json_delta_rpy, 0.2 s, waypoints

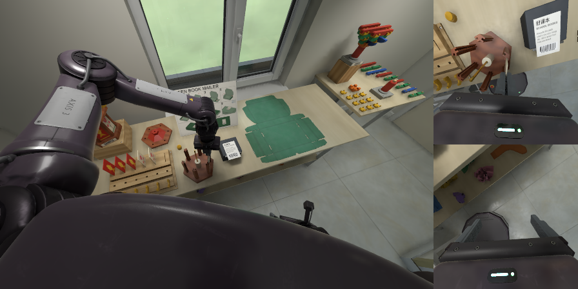R 230 -260 139, 34 0 -94, 0 -100 0, 110. L 437 129 192, 0 1 -100, 16 -99 -1, 2. Base. Camera 120 15 823, 51 11 -85, 22 -98 0

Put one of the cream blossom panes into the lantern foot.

{"right": {"position": {"x": -0.2, "y": 0.1, "z": 0.0}}, "left": {"position": {"x": 0.0, "y": -0.3, "z": -30.7}, "rotation": {"roll": -0.1, "pitch": -0.2, "yaw": 0.0}, "grip": 0.00}, "base": {"forward": -0.2, "left": -0.1, "turn_left": 0.0}}
